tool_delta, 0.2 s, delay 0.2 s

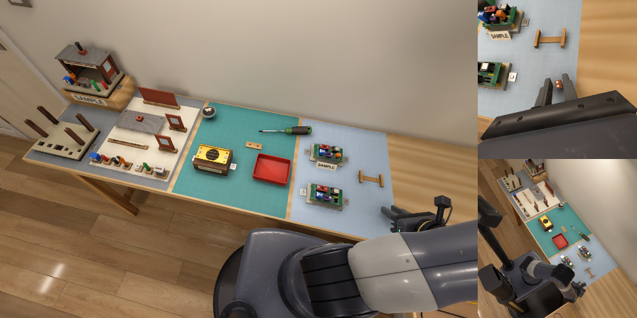R 467 675 211, -7 75 66, 99 0 11, 22. Base. Head 14 60. Camera 706, 0 86 50, 100 0 0

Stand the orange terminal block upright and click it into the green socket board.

R497500504500500500500 B500500500
